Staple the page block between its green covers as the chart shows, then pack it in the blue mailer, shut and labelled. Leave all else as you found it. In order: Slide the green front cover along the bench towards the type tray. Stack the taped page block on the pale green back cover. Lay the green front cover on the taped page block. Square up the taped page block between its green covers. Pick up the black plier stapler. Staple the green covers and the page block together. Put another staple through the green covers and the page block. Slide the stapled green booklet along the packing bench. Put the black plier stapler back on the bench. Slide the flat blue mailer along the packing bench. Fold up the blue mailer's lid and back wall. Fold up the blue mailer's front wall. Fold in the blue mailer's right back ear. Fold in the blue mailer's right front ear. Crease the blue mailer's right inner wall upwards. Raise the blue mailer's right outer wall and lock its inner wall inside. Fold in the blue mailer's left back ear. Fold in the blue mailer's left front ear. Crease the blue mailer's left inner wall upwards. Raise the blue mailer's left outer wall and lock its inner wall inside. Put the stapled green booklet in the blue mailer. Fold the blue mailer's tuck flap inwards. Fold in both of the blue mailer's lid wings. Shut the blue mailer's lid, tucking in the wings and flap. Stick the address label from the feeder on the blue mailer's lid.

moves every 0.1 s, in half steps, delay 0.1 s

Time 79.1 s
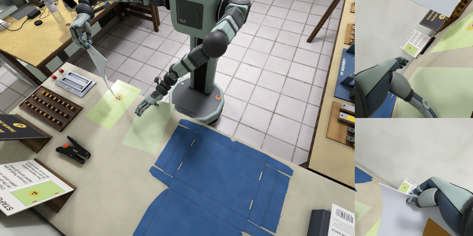C561 R404612398516580442457452423000t511534605i515545606m504545606r490545601e391615502 L447694371464586463560551562081t513531589i518390590m504389591r489389588e525613386

hold
hold
Lt501500499
Lt500500499
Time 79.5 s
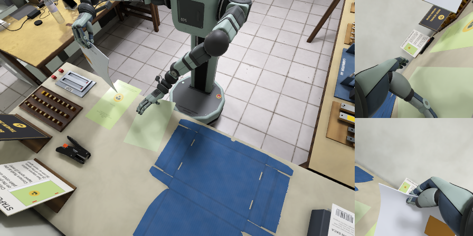C561 R404613399516580442457453423000t511534605i516545606m504545606r490545601e393615504 L448694372465586464560550562081t514532589i518390590m504389591r489389588e527613389

Lt499500499
hold
hold
Lt499501500
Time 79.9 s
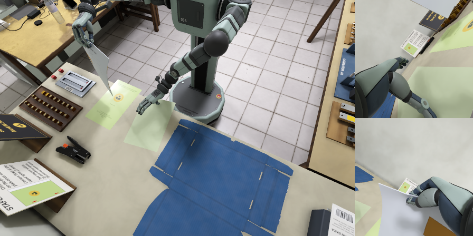C561 R404613399516580442457453423000t511534605i516545606m504545606r490545601e393615505 L448695372465586464560551562081t513531588i518390590m504389591r489389588e527613389

hold
L502498500500500500500
L502500500
hold
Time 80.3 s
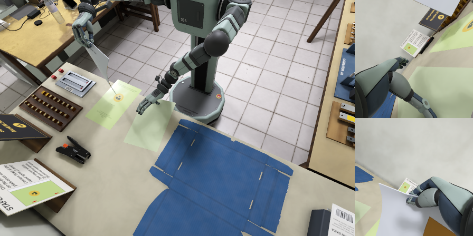C561 R404613399516580442457453423000t511534605i516545606m504545606r490545601e393615505 L448694372465587464560550563081t513532589i518390590m504389591r489389588e527613389

hold
hold
hold
Lt499500499
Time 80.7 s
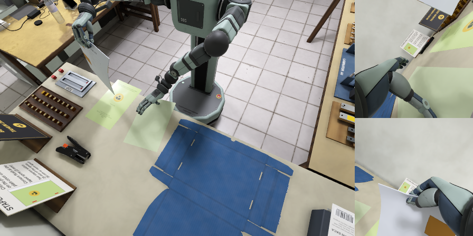C561 R404613399516580442457453423000t511534605i516545606m504545606r490545601e393615505 L448694373465586464560550562081t513532589i518390590m504389591r489389588e527613389

Lt498500499
Lt497500499
Lt498500499
hold
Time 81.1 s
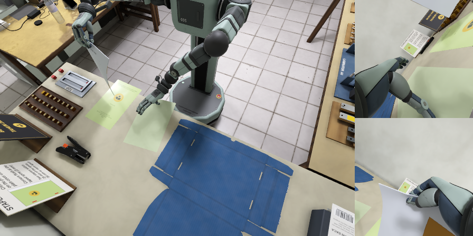C561 R404613399516580442457453423000t511534605i516545606m504545606r490545601e393615505 L448694373465586464560550562081t511531588i518390590m504389591r489389588e527613389

hold
Lt501501500
L502498500500502502500
L500500500500510502500t501501500
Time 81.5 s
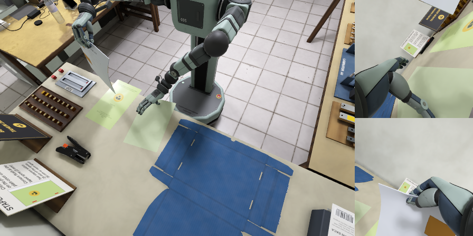C561 R404613399516580442457453423000t511534605i516545606m504545606r490545601e393615505 L448694373465586464560551562081t511531588i518390590m504389591r489389588e527613389

L496502501500516500500
L496502499500518500500t501500499
L496502499498518502500
L496502497498518502500
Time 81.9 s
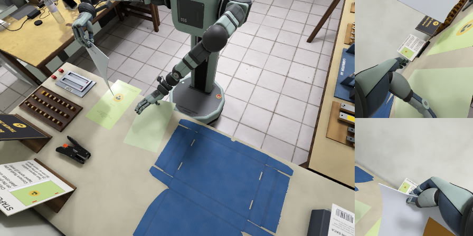C561 R404613399516580442457453423000t511534605i516545606m504545606r490545601e393615505 L447695373461587468566550556081t513532588i518390590m504389591r489389588e525609391

L496502499500516502500
hold
hold
Lt499501500
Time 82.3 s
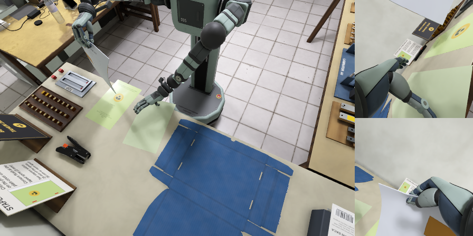C561 R404613399516580442457453423000t511534605i516545606m504545606r490545601e393615505 L446695373458587472571550550081t513531588i518390590m504389591r489389588e524607392

hold
L502494500500500500500
L502472500498500502500
L505446495498500502500t499500500
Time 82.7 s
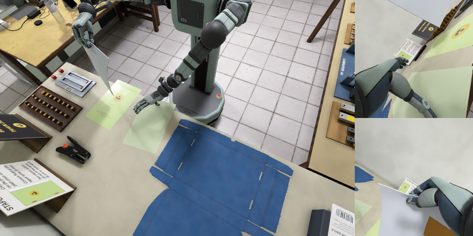C561 R404613399516580442457453423000t511534605i516545606m504545606r490545601e393615505 L446694373459587472571550550081t512532589i518390590m504389591r489389588e524606392

L529444470505502491500t501500500
L552452445511506481500
L564458430513508478500
L564460430516506476500
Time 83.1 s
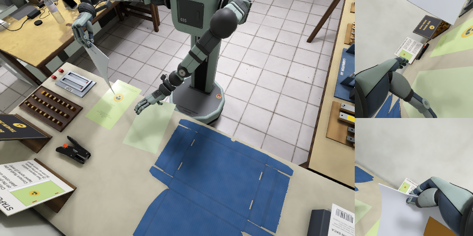C561 R404613399516580442457453423000t511534605i516545606m504545606r490545601e393615505 L453683365466591477576541550081t513532589i518390590m504389591r489389588e532596392

L562460430516506476500t499500500
L562460430514506476500
L564460432514506476500
L564460432516506476500
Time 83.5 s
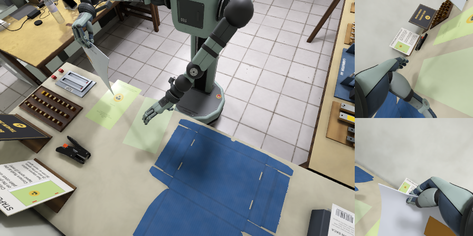C561 R404613399516580442457453423000t511534605i516545606m504545606r490545601e393615505 L466675349482598488584521549081t512532589i518390590m504389591r489389588e542587393

L562462432516508476500
L562464432514508476500
L564462430514506476500
L559464438513506478500
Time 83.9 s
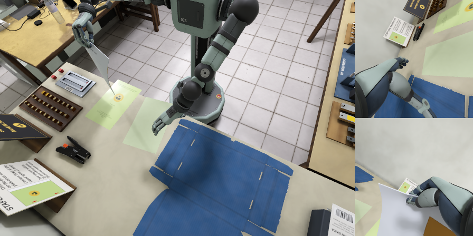C561 R404613399516580442457453423000t511534605i516545606m504545606r490545601e393615505 L480667334500600499589500546081t512532589i518390590m504389591r489389588e545586393

L538478463510504487500
L516492490
hold
L501498504
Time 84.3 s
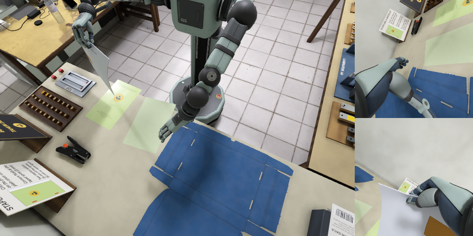C561 R404613399516580442457453423000t511534605i516545606m504545606r490545601e393615505 L487664327508600505590491544081t512532589i518390590m504389591r489389588e544589391

hold
hold
hold
hold
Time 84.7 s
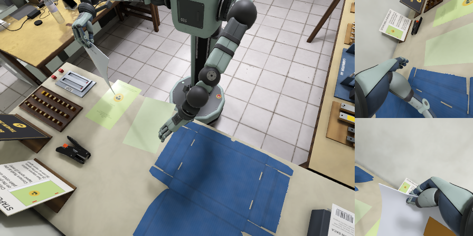C561 R404613399516580442457453423000t511534605i516545606m504545606r490545601e393615505 L487664328508600505589491544081t512532589i518390590m504389591r489389588e544589391

hold
hold
hold
hold
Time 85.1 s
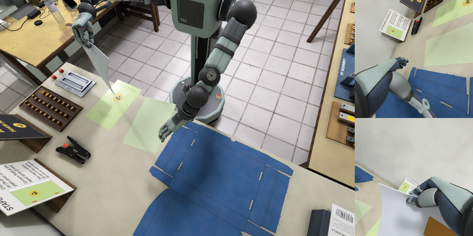C561 R404613399516580442457453423000t511534605i516545606m504545606r490545601e393615505 L486664328508600505589491544081t512532589i518390590m504389591r489389588e544589391

hold
L473524520498486500500
L444550541496472501500
L430560553495468503500
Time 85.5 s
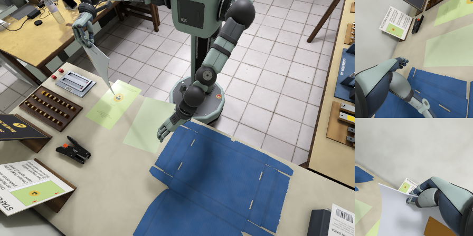C561 R405613399516580442457453423000t511534605i516545606m504545606r490545601e393615505 L483667330508600505586491550081t512532589i518390590m504389591r489389588e543589392

L430558553495468503500
L432560551495466503500e442526510
L434558549495466503500
L434560551495468503500
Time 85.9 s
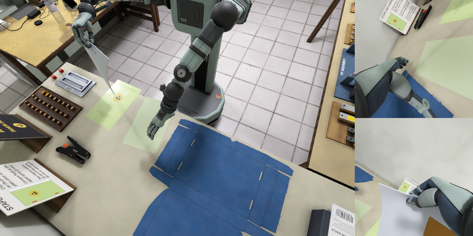C561 R404613399516580442457453423000t511534605i516545606m504545606r490545601e393615505 L465682342504600503569495572081t512532589i518390590m504389591r489389588e528593395

L432560553495468503500
L432558551495466503500
L437556548495468503500
L461548531497482504500
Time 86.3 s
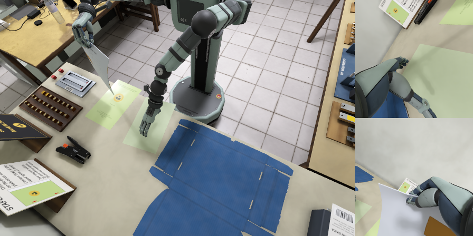C561 R404613399516580442457453423000t511534605i516545606m504545606r490545601e393615505 L452693351502600501552498585081t512532589i518390590m504389591r489389588e516600400

L488538510
L504532499
L506530501
L504518503
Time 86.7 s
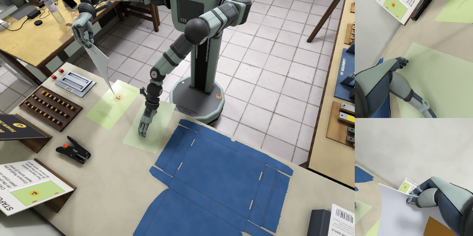C561 R405613399516580442457453423000t511534605i516545606m504545606r490545601e393615505 L449702354501600500548500588081t512532589i518390590m504389591r489389588e510609402

hold
hold
L504500501
hold
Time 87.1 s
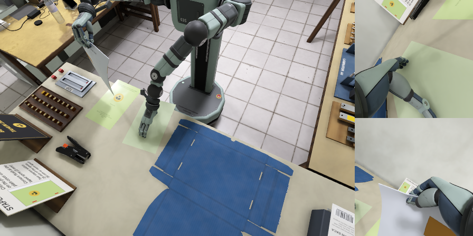C561 R404613399516580442457453423000t511534605i516545606m504545606r490545601e393615505 L449704354501600500548500588081t512532589i518390590m504389591r489389588e509611402

hold
L504502501
L504504501
L504506503
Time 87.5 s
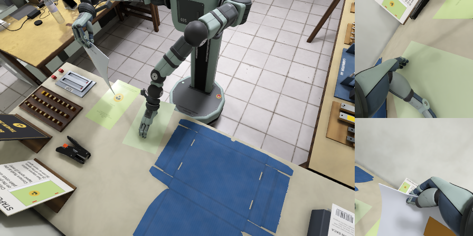C561 R404613399516580442457453423000t511534605i516545606m504545606r490545601e393615505 L449704354500600500548500588081t512532589i518390590m504389590r489389588e509611402

hold
Lt499499500
hold
Lt500499500m499501501
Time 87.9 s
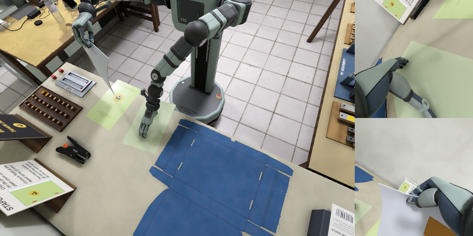C561 R404613399516580442457453423000t511534605i516545606m504545606r490545601e393615505 L449704354500600499548501588081t512531589i518390590m504389590r489389588e509611402

Lt501500500
hold
L502504502m499502502
L493504507502508498500
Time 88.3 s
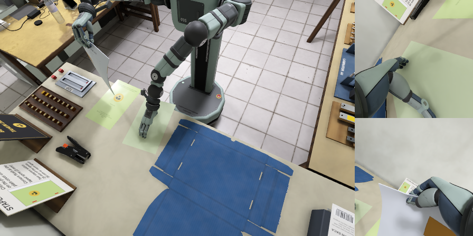C561 R404613399516580442457453423000t511534605i516545606m504545606r490545601e393615505 L449704354500600499548501588081t512531588i518390590m503389590r489389588e509611402

L486504512502514498500t501500501m500502502
L484504516502518500500
L483504518502518500500
L486504516502518498500m502503502
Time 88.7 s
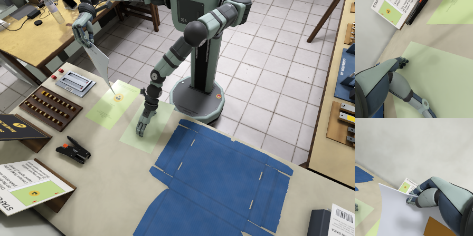C561 R404613399516580442457453423000t511534605i516545606m504545606r490545601e393615505 L445704355500600499556501583081t512531589i518390590m502388590r489389588e509611402

L488504514500514498500t501499500
L493504509500508500500t501499500m502503502
L499504506
Lt501499500
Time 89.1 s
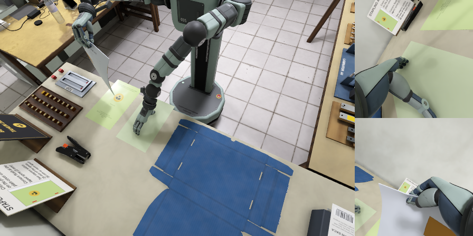C561 R404613399516580442457453423000t511534605i516545606m504545606r490545601e393615505 L443704357500600498563501578081t513531588i518390590m503389590r489389588e508612403

hold
hold
L502494500500500500500m501504502
L502472502502500500500t500500501
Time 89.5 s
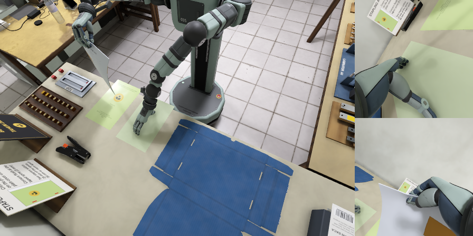C561 R404613399516580442457453423000t511534605i515545606m504545606r490545601e393615505 L443704357500600498563501578081t513531588i518390590m503389591r489389588e508612403

L506448501502502498500
L533438484502508498500m500498499
L557442468502516498500m499497499
L571446455502520498500
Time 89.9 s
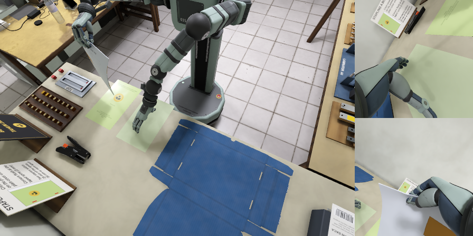C561 R404613399516580442457453423000t511534605i516545606m504545606r490545601e393615505 L447694355501600500566499575081t513531589i518390590m504391592r489389588e511604402

L571448454503520496500
L569448455503520496500
L569446455503520496500
L571448457505518497500
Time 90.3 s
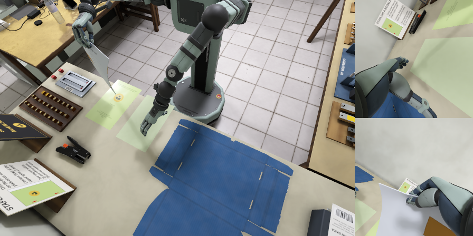C561 R404613399516580442457453423000t511534605i516545606m504545606r490545601e393615505 L462683345504600501576496565081t513531589i518390590m503389591r489389588e524594397

L571448455505518497500
L571448454502520498500
L571446454502520498500
L571448457503518496500
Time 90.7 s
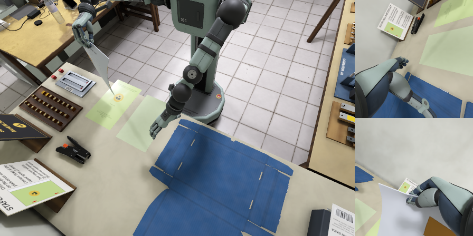C561 R404613399516580442457453423000t511534605i516545606m504545606r490545601e393615505 L476672335506600503585494553081t513531589i518390590m503389591r489389588e536589394

L564450461503518496500
L542470476
L517490492500504500500
hold
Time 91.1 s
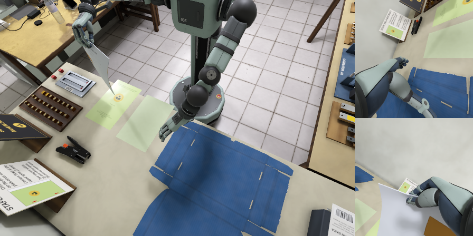C561 R405613399516580442457453423000t511534605i516545606m504545606r490545601e393615505 L487664328508600503589491544081t513531589i518390590m503389591r489389588e544588392

hold
hold
hold
hold
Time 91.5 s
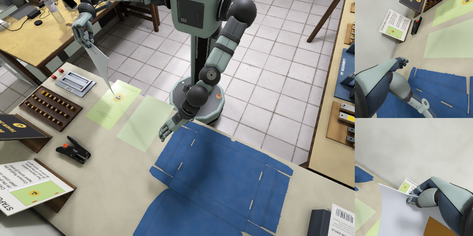C561 R404613399516580442457453423000t511534605i516545606m504545606r490545601e393615505 L487664328508600503590491544081t513531589i518390590m503389591r489389588e544588392

hold
hold
hold
hold
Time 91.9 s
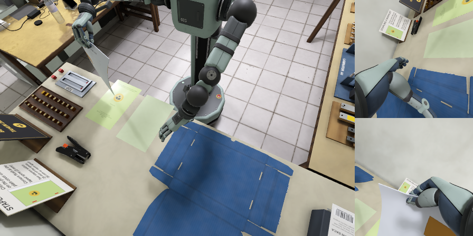C561 R404613399516580442457453423000t511534605i516545606m504545606r490545601e393615505 L487664328508600503590491544081t513531589i518390590m503389591r489389588e544588392

hold
hold
hold
hold
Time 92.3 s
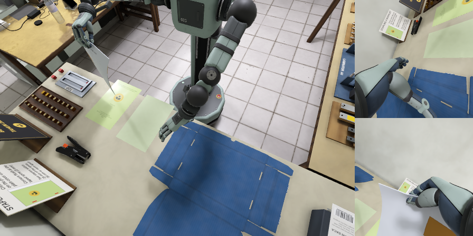C561 R404613399516580442457453423000t511534605i516545606m504545606r490545601e393615505 L487664328508600503590491544081t513531589i518390590m503389591r489389588e544588392

hold
hold
hold
hold
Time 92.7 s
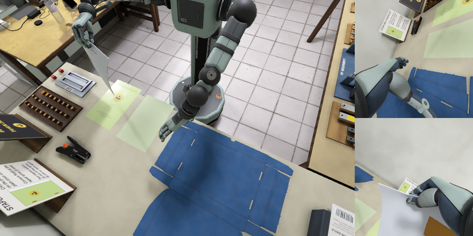C561 R404613399516580442457453423000t511534605i516545606m504545606r490545601e393615505 L487664328508600503590491544081t513531589i518390590m503389591r489389588e544588392

hold
R518500470
R533502438498498498500
R539504423499496496500
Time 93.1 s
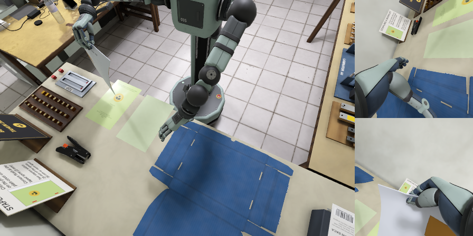C561 R407613395516580442457453423000t511534605i515545606m504545606r490545601e393615503 L487664328508600503590491544081t513531589i518390590m503389591r489389588e544588392

R539504425499498496500
R539502427496498497500
R538500429496498497500e521506426
R538502431496498497500
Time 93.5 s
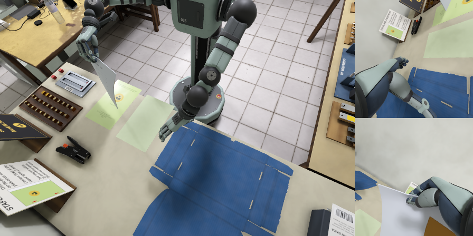C561 R414614378520578441457453423000t511534605i515545606m504545606r490545601e396614488 L487664328508600503590491544081t513531589i518390590m503389591r489389588e544588392

R539504427497498495500
R539504427499498496500
R539502427498496498500
R538502429496496497500
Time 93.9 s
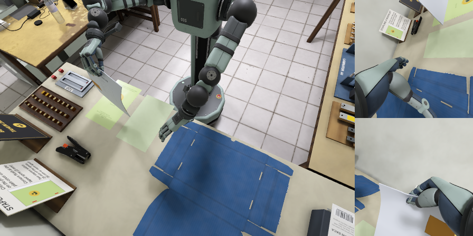C561 R422615362524577441457454423000t511534605i516545606m504545606r490545601e401614473 L487664328508600503590491544081t513531589i518390590m503389591r489389588e544588392

R536502428497498495500
R536502428497498495500e549502436
R538502429496498497500e556504435
R538504429496498497500
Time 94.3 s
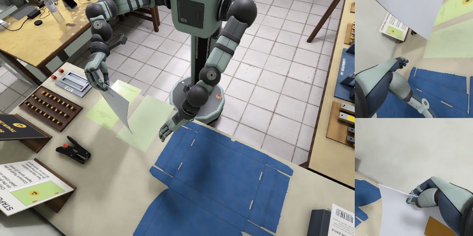C561 R430616345528575440457453422000t511534605i515545606m504545606r490545601e410613460 L487664328508600503590491544081t513531589i518390590m503389591r489389588e544588392

R538502429496498497500 L502496502
R536502428499498496500
R534500434499498496500
R522498461
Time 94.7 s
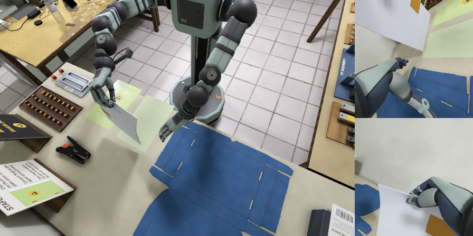C561 R439617327532573440458454422000t511534605i515545606m504545606r490545601e430610444 L487664328508600503590491544081t513531589i518390590m503389591r489389588e544588392

R507498491
hold
hold
hold
